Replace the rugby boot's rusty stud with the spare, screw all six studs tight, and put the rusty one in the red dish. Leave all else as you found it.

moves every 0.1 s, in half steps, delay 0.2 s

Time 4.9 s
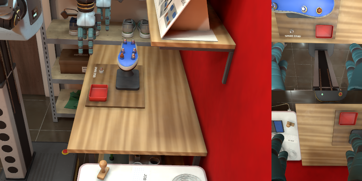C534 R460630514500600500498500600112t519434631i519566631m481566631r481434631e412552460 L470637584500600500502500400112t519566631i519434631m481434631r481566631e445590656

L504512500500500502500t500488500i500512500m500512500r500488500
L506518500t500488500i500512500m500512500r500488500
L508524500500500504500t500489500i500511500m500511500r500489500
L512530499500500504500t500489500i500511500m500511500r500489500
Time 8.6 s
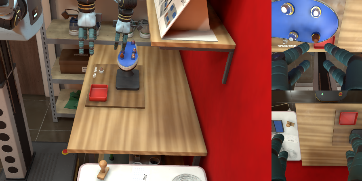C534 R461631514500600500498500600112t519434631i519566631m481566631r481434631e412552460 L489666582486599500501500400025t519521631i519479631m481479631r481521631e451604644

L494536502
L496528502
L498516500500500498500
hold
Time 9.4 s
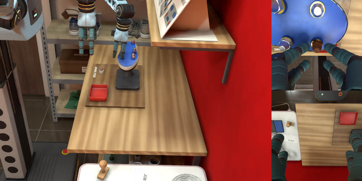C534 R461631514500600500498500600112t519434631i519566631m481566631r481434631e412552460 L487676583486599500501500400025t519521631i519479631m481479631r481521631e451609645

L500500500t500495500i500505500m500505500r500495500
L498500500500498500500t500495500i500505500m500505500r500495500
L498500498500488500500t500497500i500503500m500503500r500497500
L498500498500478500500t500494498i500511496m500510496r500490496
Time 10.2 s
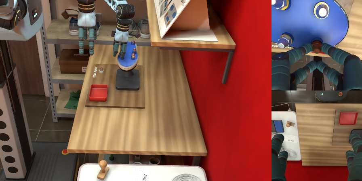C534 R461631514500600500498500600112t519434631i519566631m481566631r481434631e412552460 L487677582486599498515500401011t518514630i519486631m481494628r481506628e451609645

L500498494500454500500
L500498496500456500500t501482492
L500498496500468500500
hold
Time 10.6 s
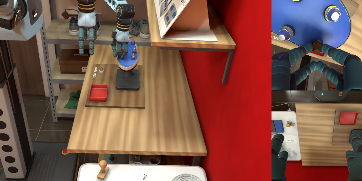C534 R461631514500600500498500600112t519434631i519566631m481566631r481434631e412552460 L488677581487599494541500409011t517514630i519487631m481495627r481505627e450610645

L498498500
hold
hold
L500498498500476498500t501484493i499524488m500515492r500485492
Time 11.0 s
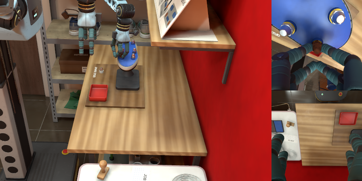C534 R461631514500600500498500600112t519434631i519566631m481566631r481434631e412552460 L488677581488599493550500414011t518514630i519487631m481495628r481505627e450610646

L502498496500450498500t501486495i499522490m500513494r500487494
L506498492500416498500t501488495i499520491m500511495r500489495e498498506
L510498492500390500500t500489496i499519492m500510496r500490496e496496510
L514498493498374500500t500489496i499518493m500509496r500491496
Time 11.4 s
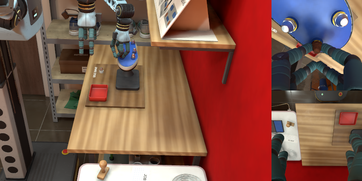C534 R461631514500600500498500600112t519434631i519566631m481566631r481434631e412552460 L489677580490599491565500424011t518514630i519486631m481494628r481506628e450610646

L516498495498368500500i499517493m500508496r500492496
L516498499500366500500t500490496i499516493
L516498503500366500500i499516493
L516498505500366500500i499516493m500507496r500493496
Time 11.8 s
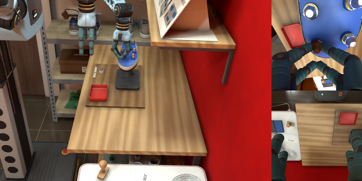C534 R461631514500600500498500600112t519434631i519566631m481566631r481434631e412552460 L491677578499599486599500488011t518514631i519486631m481494628r481506628e449610648

L514498509500366500500i499516493
L511498513500366500500i499516493
L509498516500366500500t501491497i499516494m500507497r500493497
L505498518500366500500i499516494
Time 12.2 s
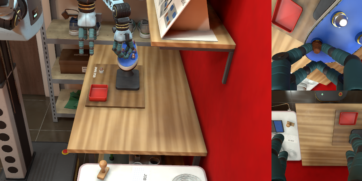C534 R461631514500600500498500600112t519434631i519566631m481566631r481434631e412552460 L495677579508599490578500563011t518514631i519486631m481494628r481506628e449610649

L503498518500370500500i499515493e505496488
L499498518500384498500i499515493e505498488
L497498514500404498500
L496498510500440500500
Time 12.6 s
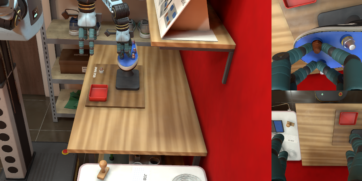C534 R461631514500600500498500600112t519434631i519566631m481566631r481434631e412552460 L496676582513599499510500599011t519514631i519486631m481494628r481506628e449610648

L496498506500470500500
hold
hold
hold
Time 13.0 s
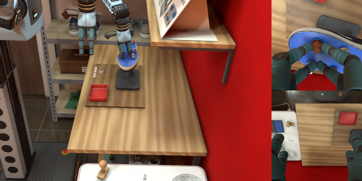C534 R461631514500600500498500600112t519434631i519566631m481566631r481434631e412552460 L496676584513599504475500597011t519514631i519486631m481494628r481506628e450610647

hold
L498488496500528500500t500495498i499508497m500503498r500497498
L498478492498558500500t500501500i500501500m500499500r500499500
L495476488498594500500t500502500i500498500m500498500r500502500
L493484484498620500500t500504500i500496500m500496500r500504500
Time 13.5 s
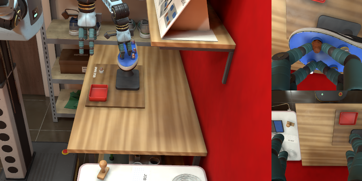C534 R461631514500600500498500600112t519434631i519566631m481566631r481434631e412552460 L496676584513599503483499599012t519514631i519486631m481494628r481506628e450610647

L491492482500636500500t500505500i500493500m500491501r500509501
L489496485500642500500t500504500m500490502r500510502
L485498487500644500500m500491502r500509502
L482500491500646500500r500506501
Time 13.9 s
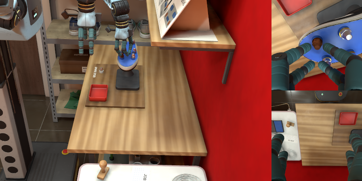C534 R461631514500600500498500600112t519434631i519566631m481566631r481434631e412552460 L495673580511599493552500586021t519519631i519481631m481487629r481512629e449609649

L480498493500646500500t500501500r500504501
L478498497500644500500m500498501
L478498501498644500500e504494492
L478500507498644500500m500499500
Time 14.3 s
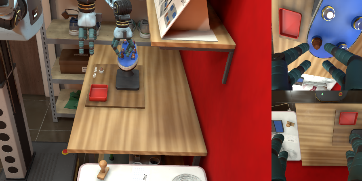C534 R461631514500600500498500600112t519434631i519566631m481566631r481434631e412552460 L493673579502599487599500516025t519521631i519479631m481481631r481519631e449609649

L481500511498646500500r500501500
L483498513500646500500
L487498517500646498500
L489498519500644498500
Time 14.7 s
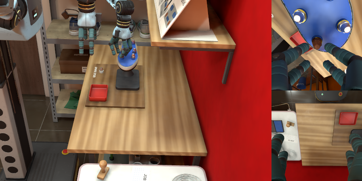C534 R461631514500600500498500600112t519434631i519566631m481566631r481434631e412552460 L489673580491599490576500435026t519521631i519479631m481479631r481520631e450608647

L493500520500644500500
L497500522500644500500
L503500522500644500500
L507498520500646500500
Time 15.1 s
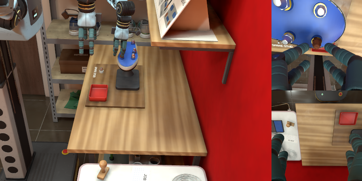C534 R461631514500600500498500600112t519434631i519566631m481566631r481434631e412552460 L488673583487599500499500400026t519521631i519479631m481479631r481521631e451608645

L509498516500646500500
L513498513500646500500
L514498509500644500500
L516500507500640500500
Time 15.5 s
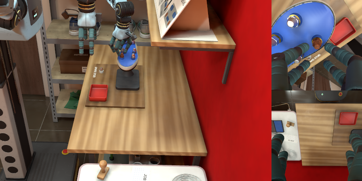C534 R461631514500600500498500600112t519434631i519566631m481566631r481434631e412552460 L490673586493599511416500445026t519521631i519479631m481479631r481521631e452606643

L514512503502622500500
L512522501500598500500
L506520500500562500500
hold
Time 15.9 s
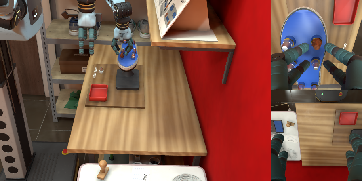C534 R461631514500600500498500600112t519434631i519566631m481566631r481434631e412552460 L492674587501599514401500511026t519521631i519479631m481479631r481521631e452605644

hold
hold
hold
Lt500495500i500505500m500505500r500495500
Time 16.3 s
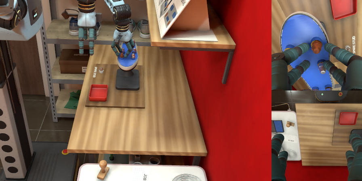C534 R461631514500600500498500600112t519434631i519566631m481566631r481434631e412552460 L493676587504599513405500530026t519521631i519479631m481479631r481521631e451606644

L498498502500500498500
Lt500495500i500505500r500495500
L498498502500496498500t500495500i500505500m500505500r500495500
L496498502500478500500t500495500i500505500r500495500
L492498502500452500500t500499499i500504499m500502499r500497499
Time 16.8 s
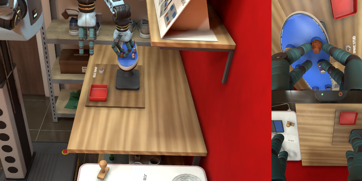C534 R461631514500600500498500600112t519434631i519566631m481566631r481434631e412552460 L493676587505599513405500530016t519516631i519484631m481484631r481516631e451606644

L486500501500416500500t500496497i500509496m500506497r500494497e502502492
L482500501500388500500t500492496i500513494m500510495r500490495e502506492
L480500497500372500500t500491497i500513494m500510496r500490496e500506496
L480498493500366500500t500491497m500507497r500493497
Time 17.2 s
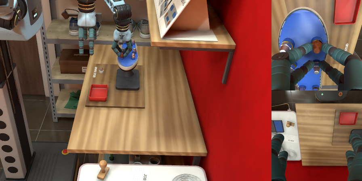C534 R461631514500600500498500600112t519434631i519566631m481566631r481434631e412552460 L492676587500599514400500497013t519515630i519486631m481489629r481510629e452606643

L482498491500364500500i500513495
L485498487500364500500
L489498485500364500500
L491498484500364500500
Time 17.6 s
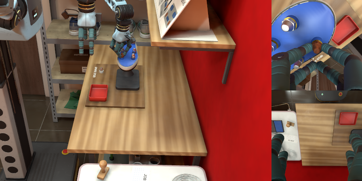C534 R461631514500600500498500600112t519434631i519566631m481566631r481434631e412552460 L489676586490599510433500426012t519514630i519486631m481493628r481506628e452607643

L495498482500364500500
L499498482500364500500
L503498484500364500500
L507498486500364500500
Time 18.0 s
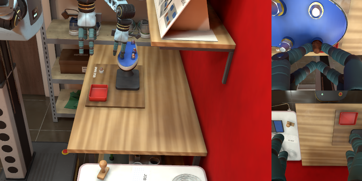C534 R461631514500600500498500600112t519434631i519566631m481566631r481434631e412552460 L488676582486599500508501400012t519514630i519486631m481493628r481506628e451610644

L509498488500364500500
L512498489500364500500
L516498493500364500500
L516498497500364500500e496496510
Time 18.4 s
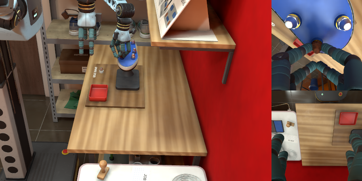C534 R461631514500600500498500600112t519434631i519566631m481566631r481434631e412552460 L489676579491599490578501437012t519514630i519486631m481493628r481506628e450611646

L516498501500364500500
L516498505500364500500
L516498507500364500500
L515498511500364500500
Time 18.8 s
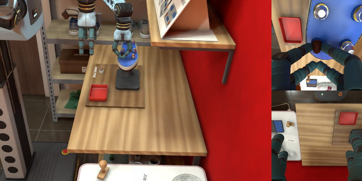C534 R461631514500600500498500600112t519434631i519566631m481566631r481434631e412552460 L493676578501599486599501514012t519514630i519486631m481493628r481506628e449611648

L511498515500364500500
L509498518500366500500
L505498516500382500500
L503498514500404500500
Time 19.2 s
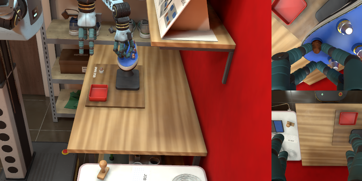C534 R461631514500600500498500600112t519434631i519566631m481566631r481434631e412551460 L496676580510599491558501582012t519514630i519486631m481493627r481506628e449611649

L498498510500440500500
L498498506500470500500
hold
hold
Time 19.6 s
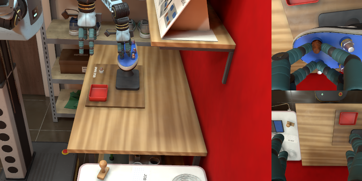C534 R461631514500600500498500600112t519434631i519566631m481566631r481434631e412551460 L496676583513599498509501600012t519514630i519486631m481493628r481506628e449612648

hold
L496488498502526500500t500494498i500511496m500503499r500497499
L496478494502554500500t500498500i500504499m500501500r500499500e504482500
L493476488502590498500t500501500i500499500m500499500r500501500
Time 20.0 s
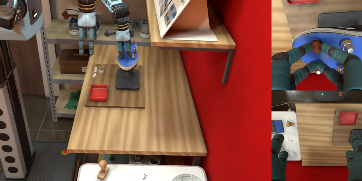C534 R461631514500600500498500600112t519434631i519566631m481566631r481434631e412551460 L496676583513599498508501600012t519514630i519486631m481493628r481506628e449612648

L489484487500616500500t500504500i500497500m500497500r500503500
L485492487500632500500t500505500i500495500m500496500r500504500
L483498489500636500500m500493501r500507501
L482500491500638500500t500502500i500497500m500492502r500508502
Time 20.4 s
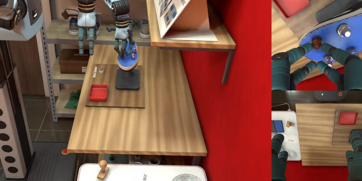C534 R461631514500600500498500600112t519434631i519566631m481566631r481434631e412552460 L495673580511599492558500581015t519516630i519484631m481491628r481508628e449610649

L480500495500638500500m500493503r500507503
L480498499500640500500t500501501m500495502r500506502
L478498503498640500500m500497501
L480498507498640500500
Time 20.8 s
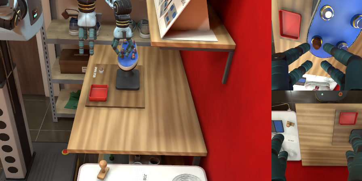C534 R461631514500600500498500600112t519434631i519566631m481566631r481434631e412552460 L493673579502599487599500512021t519518630i519481631m481483630r481516630e449610649

L480500509500638500500
L483500513500638500500m500499500
L487498515500638500500
L491498518500638500500
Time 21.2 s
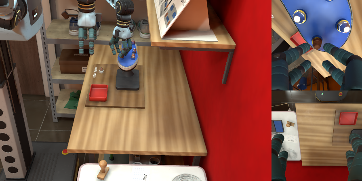C534 R461631514500600500498500600112t519434631i519566631m481566631r481434631e412552460 L489673580491599490575500434022t519519631i519480631m481481631r481519631e450610648

L493498518500638500500
L497498520500640500500
L501498520500640500500e505484488
L505498520500640500500
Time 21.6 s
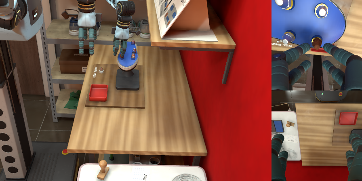C534 R461631514500600500498500600112t519434631i519566631m481566631r481434631e412552460 L488673583486599500502500400022t519519631i519480631m481481631r481519631e451609645

L509500518500638500500
L513498513500638500500
L515498511500638500500
L516498507500638500500
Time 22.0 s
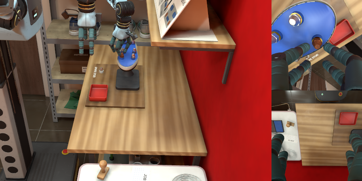C534 R461631514500600500498500600112t519434631i519566631m481566631r481434631e412552460 L489673586491599510427500431022t519519631i519480631m481481631r481519631e451607643

L516500503500638500500
L516500499500638500500
L516500497500636500500
L512510495500618500500
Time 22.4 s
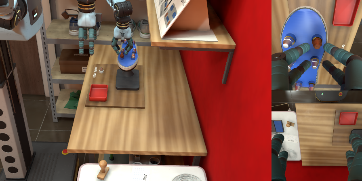C534 R461631514500600500498500600112t519434631i519566631m481566631r481434631e412552460 L492673587501599514400500507022t519519631i519480631m481481631r481519631e452605644

L508522494500594500500
L504520496500558500500
L502512498500528500500
hold
